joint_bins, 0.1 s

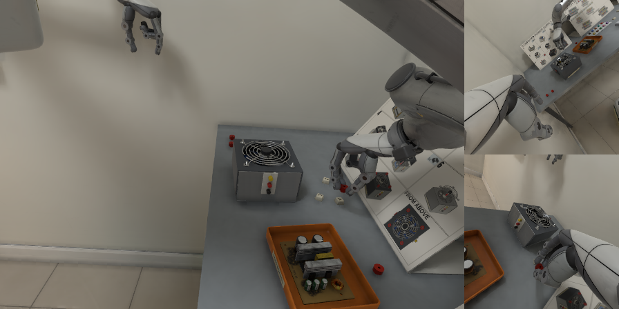R joints 22 60 -38 99 91 -53 -52, 553 -332 86, 2 4 -100, 30 95 4, 9, tips 16 38 134, 26 63 135, 6 64 135, -11 44 64. L joints 25 74 -34 135 71 -56 5, 497 254 272, 0 0 -100, -56 83 0, 31, tips 13 -18 134, 16 -84 136, 7 -47 80, -11 -43 71. Torso joints 850. Base. Camera -1 -447 438, 69 52 -50, 63 -77 7

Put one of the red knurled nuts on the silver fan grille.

134 128 128 133 133 119 126 0 128 128 128 128 128 128 128 128 128 128 128 127 128 128 128 128 128 128 128 77 128 128 128 128 128 128 128 128 128 128 128 128 128 128 128 128
